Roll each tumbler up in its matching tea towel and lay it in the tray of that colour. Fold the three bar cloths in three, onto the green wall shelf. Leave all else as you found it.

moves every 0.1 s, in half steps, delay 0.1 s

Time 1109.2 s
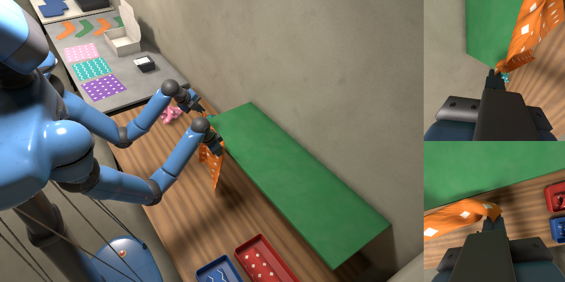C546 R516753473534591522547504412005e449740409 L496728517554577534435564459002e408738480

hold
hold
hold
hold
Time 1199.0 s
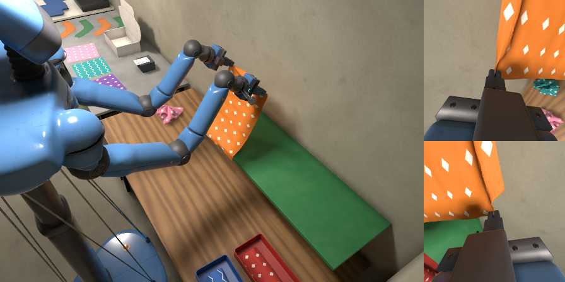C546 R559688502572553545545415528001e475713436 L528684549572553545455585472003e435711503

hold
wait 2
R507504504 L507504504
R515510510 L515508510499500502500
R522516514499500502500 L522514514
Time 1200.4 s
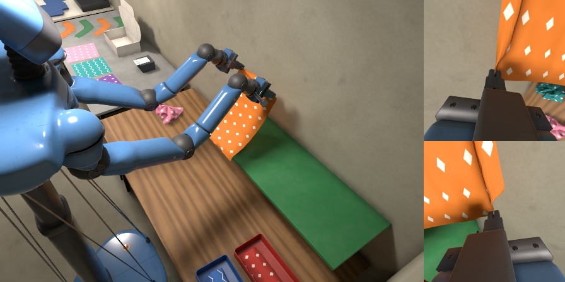C546 R573698510571555544546416529001e479706438 L542694558571555544454584471003e437705506

R524520515 L524520515
R524522515 L524520515
R522522514 L522520514
R517516511 L517516511499500502500
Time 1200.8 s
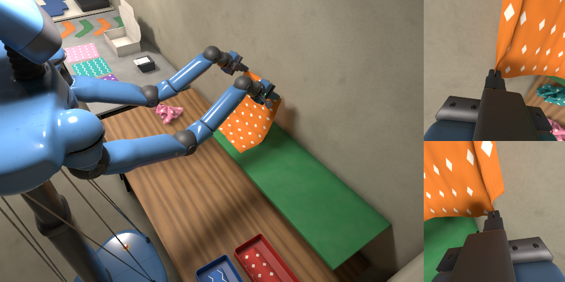C546 R578704514571556544547417530001e481701439 L547699561571555544453583471003e439701507

R510510506499500502500 L510512506
R505504503 L505504503
R500500500
hold
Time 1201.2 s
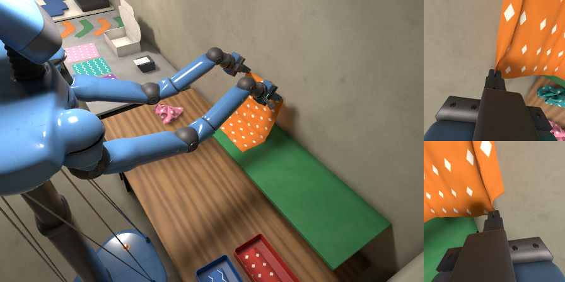C546 R581706516570556544548417530001e482698440 L550701563570556544452583470003e440698508

hold
hold
hold
L498498499
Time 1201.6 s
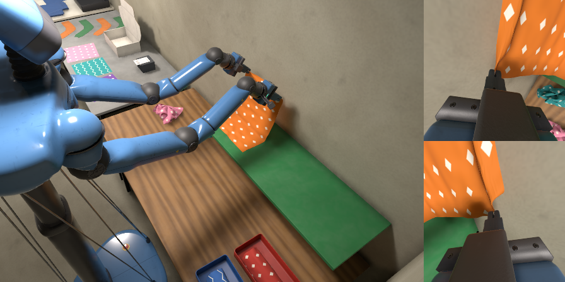C546 R581706515570556544547417530001e482698440 L550701563570556544453583470003e440698508

R498498499
hold
hold
hold
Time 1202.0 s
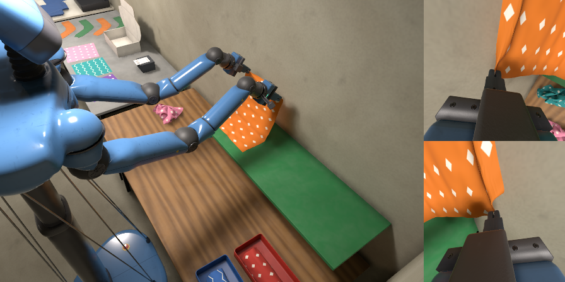C546 R581705515570556544547417530001e482698440 L550701563570556544452583470003e440698508

hold
hold
hold
hold
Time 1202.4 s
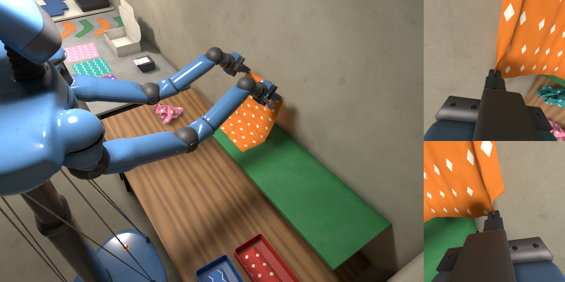C546 R580705515570556544547417530001e482698440 L550701563570556544452583470003e440698508

hold
hold
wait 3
R492500495499500502500 L492500495499500502500
R485500490498500503500 L483500489
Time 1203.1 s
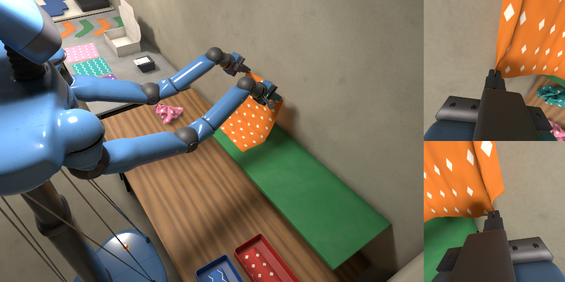C546 R580705515570556543548417530001e482698440 L549701562570556544452583470003e440698508

R476500485497500505500 L476500485498500503500
R471498482497500505500 L473500483496500507500
R469502481496500507500 L469500481495500508500
R469504481496500507500 L469502481496500507500
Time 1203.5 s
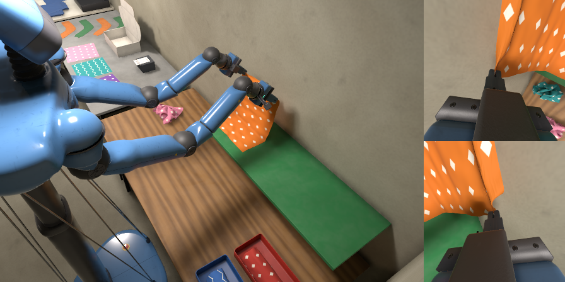C546 R575706512568560542551420532001e481702439 L544701559568560542449580468003e439702507

R473512483496500507500 L473512483496500507500
R476520485496500507500 L476522485496500507500
R480524487496500507500 L480524487496500507500
R481526488496500507500 L481528488496500507500
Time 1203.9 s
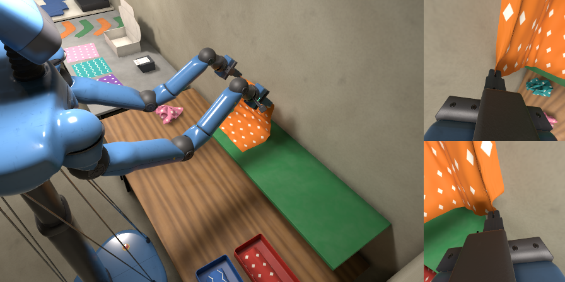C546 R569709508565564540554423534001e479707437 L538704556565564540445577466003e437707506

R480528487496500507500 L480526487496500507500
R476528485496500507500 L476528485496500507500
R475528484496500507500 L475528484496500507500
R473528483496500507500 L474530481496500507500
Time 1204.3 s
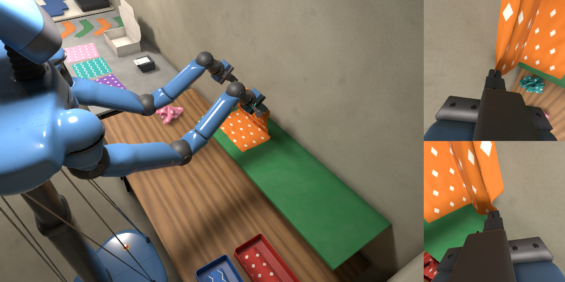C546 R565715505562569538558427537001e476712436 L534711553562569538442573464003e434711505

R473528483496500507500 L474528481496500507500
R473530483496500507500 L473528483496500507500
R475530484496500507500 L475528484496500507500
R475528484496500507500 L473530483496500507500
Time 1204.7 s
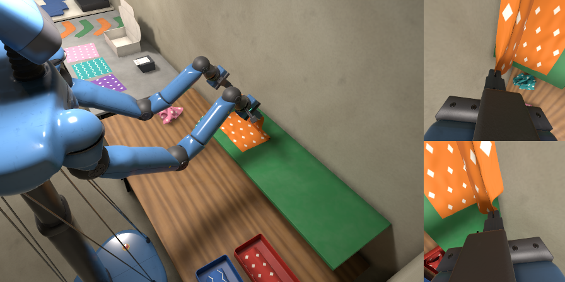C546 R559722502558573536562431539001e473717434 L528717549558573536438569461003e431716503

R473528483496500507500 L473528483496500507500
R471526482496500507500 L473528483496500507500
R471526482496500507500 L473524483497500505500
R473526483497500505500 L471526482497500505500
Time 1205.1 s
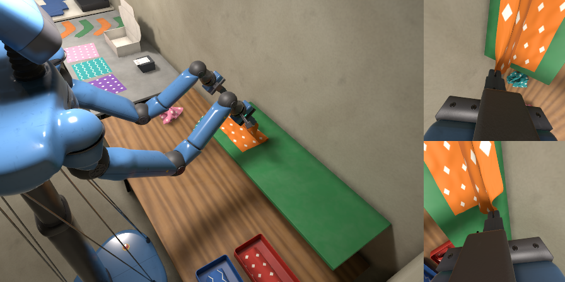C546 R553728498555577534565436541001e470722431 L522724545555577534435564459003e428721501

R473526483497500505500 L471526482497500505500
R471526482496500507500 L473526483496500507500
R473526483496500507500 L473526483496500507500
R475524484497500505500 L475524484497500505500
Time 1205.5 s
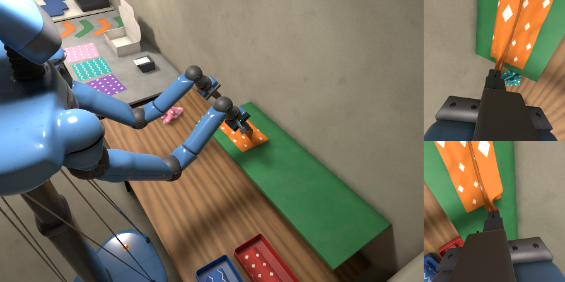C546 R547734494551580532567440543001e467727429 L516729541551580532432561458003e424726499

R476522485497500505500 L476522485497500505500
R478522486496500507500 L478522486496500507500
R483516489497500505500 L481518488
R488512493 L488510493498500503500
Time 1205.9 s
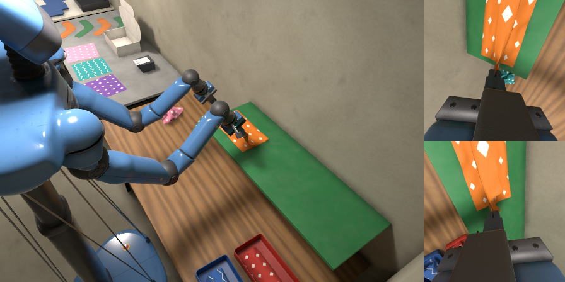C546 R542739491548582530570443544001e464730426 L511734538548582530430557456003e420730497

R493506496499500502500 L493506496
hold
hold
hold
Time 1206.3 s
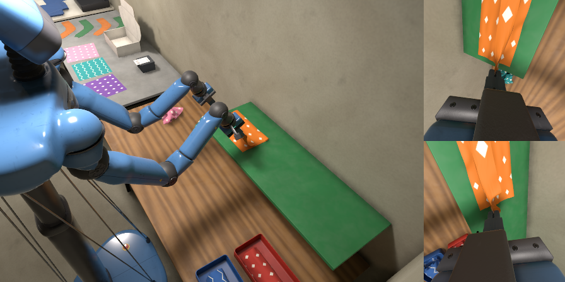C546 R541740491547583530570444544001e463731426 L510736537547583529430556456003e419731497

hold
R499500497
hold
R498498499 L500496500
R498492499501500498500 L498492499501500498500
R497486498502500497500 L497488498502500497500
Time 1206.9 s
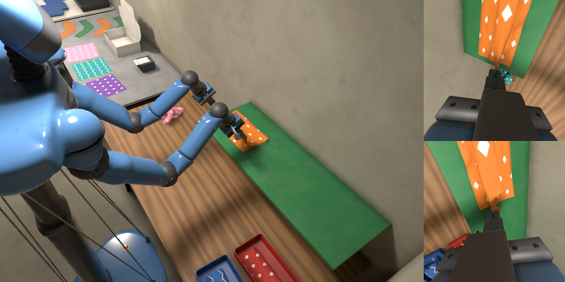C546 R541740490547583530570444544001e463732425 L510735538547583529430556456003e420731497

R493480496503500495500 L493482496503500495500
R492478495503500495500 L493478496504500493500
R492476495503500495500 L493478496504500493500
R492476497503500495500 L493478496503500495500
